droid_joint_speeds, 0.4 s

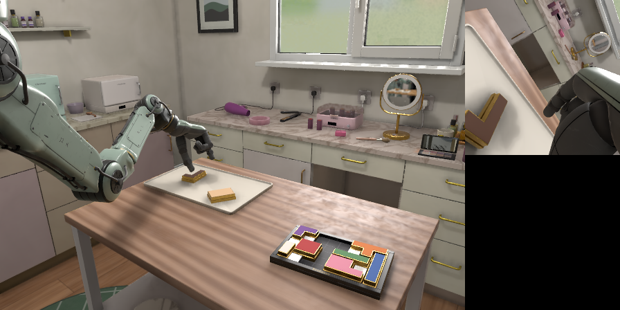R joints -12 37 78 -38 -83 13, 781 -11 91, -3 -42 -90, 96 -26 8, 57, tips 19 4 149, 19 108 150, 8 52 89, -13 49 80. Torso joints 625. Base. Camera -239 -572 520, 86 37 -33, 39 -92 -3

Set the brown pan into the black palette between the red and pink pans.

[-0.10, 0.23, -0.51, 0.01, 0.13, -0.10, 0.50, 0.000, 0.000, 0.000, 0.000, 0.000, 0.000, 0.000, 0.000, 0.000, 0.000, 0.000, 0.000, 0.000, 0.000, 0.000, 0.000]
